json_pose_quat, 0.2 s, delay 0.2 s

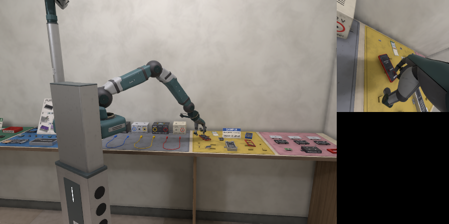R 664 -285 902, -7 -11 -99, 96 -28 -3, 36, tips 15 12 112, 16 82 113, 6 43 74. Base. Camera -696 -947 1405, 80 55 -22, 56 -83 -1
{"arm": {"position": [0.664, -0.285, 0.902], "rotation": [0.023, 0.798, 0.599, -0.058], "gripper": 0.036, "thumb": [0.015, 0.012, 0.112], "index": [0.016, 0.082, 0.113], "middle": [0.006, 0.043, 0.074]}, "base": [0.000, 0.000, 0.000]}

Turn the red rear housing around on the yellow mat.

{"arm": {"position": [0.681, -0.318, 0.891], "rotation": [0.043, 0.795, 0.601, -0.062], "thumb": [0.015, 0.011, 0.112]}, "base": [0.000, 0.000, -0.001]}
